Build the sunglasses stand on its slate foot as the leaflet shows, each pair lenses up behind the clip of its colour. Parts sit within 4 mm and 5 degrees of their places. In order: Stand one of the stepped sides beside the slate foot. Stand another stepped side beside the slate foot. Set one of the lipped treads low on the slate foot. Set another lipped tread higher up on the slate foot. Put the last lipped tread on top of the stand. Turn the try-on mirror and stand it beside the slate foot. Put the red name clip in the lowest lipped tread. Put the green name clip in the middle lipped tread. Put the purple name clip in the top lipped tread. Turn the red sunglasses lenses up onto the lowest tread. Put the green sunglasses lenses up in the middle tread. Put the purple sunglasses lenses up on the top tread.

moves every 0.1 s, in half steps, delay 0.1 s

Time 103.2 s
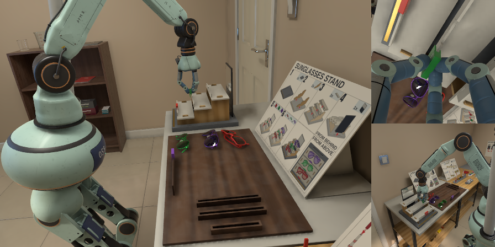C523 R498580528500600499600500504003t500488645i505506644m495506643e441463488

R504508535
hold
hold
R502500500
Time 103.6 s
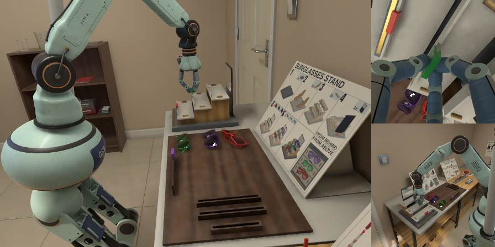C523 R499582535500600499600500504003t500488645i505506644m495506643e443467493

hold
R500502500502500502500
R500502498505500507500
R502502498507500511500
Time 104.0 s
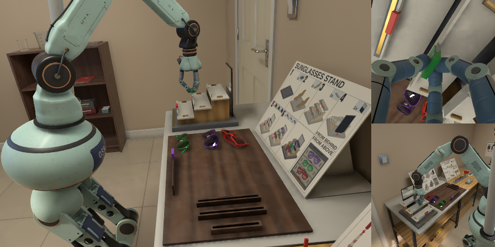C523 R499582535499600500600501504003t500488645i505506644m495506643e443467493

R502502498509498513500
R502504498508498515500
R502504498510500515500
R502504498510500515500
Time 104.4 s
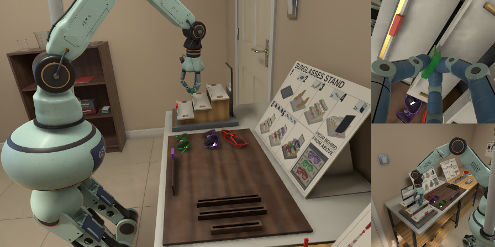C523 R499583534487599508599512505003t500488645i505506644m495506643e447470492

R502502498510498515500
R502504498508498515500
R502504498508498515500
R500502500508498515500
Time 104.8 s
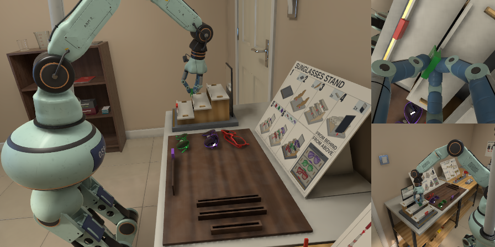C523 R499583534478597513597522507003t500488645i505506644m495506643e450472491

R502502498509500513500
R502502498507500509500
hold
hold
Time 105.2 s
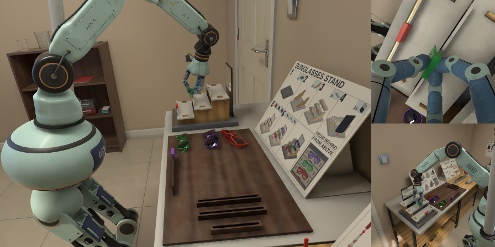C523 R499583534470594518595529510003t500488645i505506644m495506643e454475490

hold
R498500500496500496500
R498500502493500491500
R498500502491502491500
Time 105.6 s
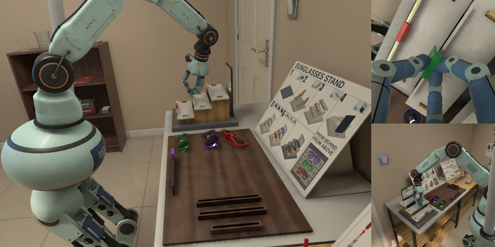C523 R499583534472594517596527509003t500488645i505506644m495506643e454475490

R500498502491502489500
R498498500489500487500
R498500502489500487500
R498500504489502487500
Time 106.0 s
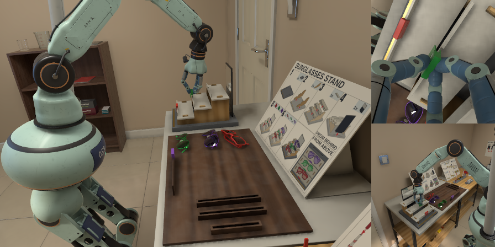C523 R499583534480597510598519507003t500488645i505506644m495506643e451472491

R498500502489502487500
R500498502489502487500
R500500502489502487500
R498500502489500489500
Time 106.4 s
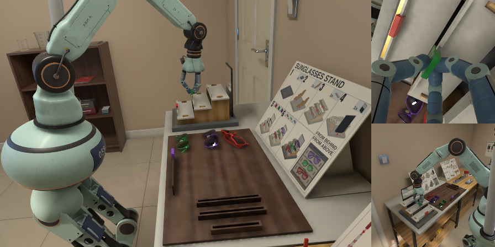C523 R499583534490599503599510504003t500488645i505506644m495506643e447470493

R498500502489500489500
R498500502491502489500
R498500502495500491500
R500504500497500494500
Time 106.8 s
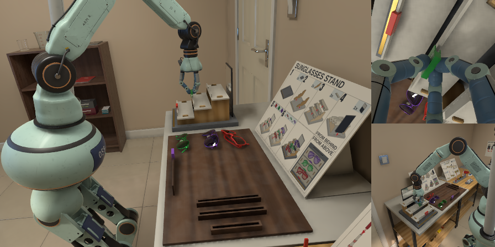C523 R499583535498600496600502503003t500488645i505506644m495506643e445469495

R502512500
R500516500
R500516500
R502512500
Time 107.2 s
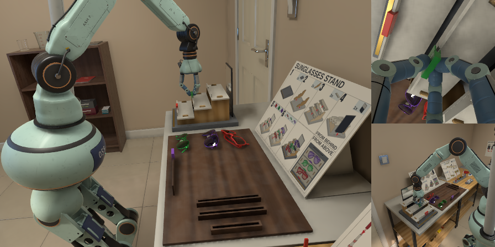C523 R499586535500600495600500503003t500488645i505506644m495506643e445470496

R504506498
R504506498
R500512500
R498514500
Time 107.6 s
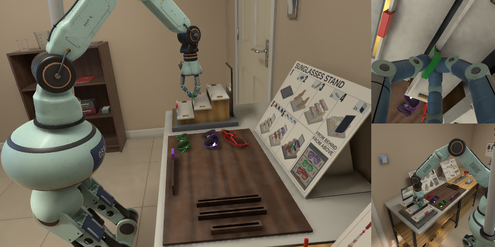C523 R500588535500600495600500503003t500488645i505506644m495506643e446471496

R498512500
R500508500
hold
hold
R500494500
